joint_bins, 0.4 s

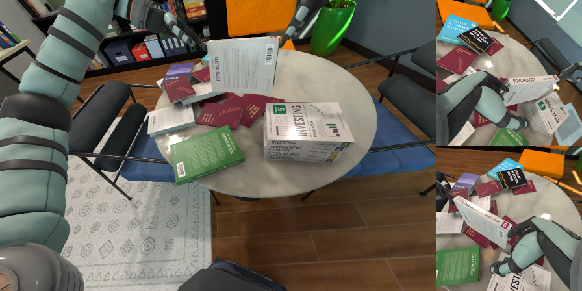R joints 119 24 -32 45 123 -126 102, 649 45 997, -52 47 -71, 84 13 -53, 40, tips 13 3 104, 13 73 106, 5 37 63. L joints 92 74 -35 73 151 -100 89, 641 243 993, -32 -85 -41, -84 6 53, 42, tips 13 -3 104, 10 -77 104, 5 -37 62. Torso joints 69. Base. Head 21 33. Camera 280 34 1138, 51 31 -80, 34 -93 -14

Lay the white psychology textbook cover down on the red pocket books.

128 128 128 128 128 128 128 141 128 128 128 127 129 128 128 128 128 128 128 128 128 128 128 128 109 128 128 128 129 128 128 128 128 128 128 128 128 128 92 87
